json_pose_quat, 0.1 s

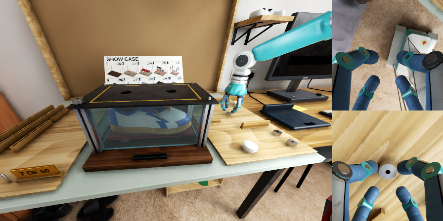R 395 -565 46, 0 0 -100, -88 48 0, 36, tips 0 -25 124, 24 0 123, 0 24 123, -24 0 123. L 364 334 261, 1 0 -100, 84 -53 1, 34, tips 0 24 123, 24 0 123, 0 -24 123, -23 0 123. Base. Head -32 29. Camera 154 -48 296, 74 -47 -48, -53 -85 0
{"right": {"position": [0.395, -0.565, 0.046], "rotation": [0.001, 0.508, -0.861, 0.000], "gripper": 0.036, "thumb": [0.000, -0.025, 0.124], "index": [0.024, 0.000, 0.123], "middle": [0.000, 0.024, 0.123], "ring": [-0.024, 0.000, 0.123]}, "left": {"position": [0.364, 0.334, 0.261], "rotation": [0.002, 0.876, 0.482, 0.006], "gripper": 0.034, "thumb": [0.000, 0.024, 0.123], "index": [0.024, 0.000, 0.123], "middle": [0.000, -0.024, 0.123], "ring": [-0.023, 0.000, 0.123]}, "base": [0.000, 0.000, 0.000], "head": [-0.559, 0.501]}

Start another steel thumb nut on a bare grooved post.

{"right": {"position": [0.395, -0.566, 0.029], "index": [0.025, 0.000, 0.124], "middle": [0.000, 0.025, 0.124], "ring": [-0.025, 0.000, 0.123]}, "left": {"position": [0.365, 0.333, 0.261], "index": [0.023, 0.000, 0.123], "middle": [0.000, -0.024, 0.124], "ring": [-0.024, 0.000, 0.124]}, "head": [-0.557, 0.501]}
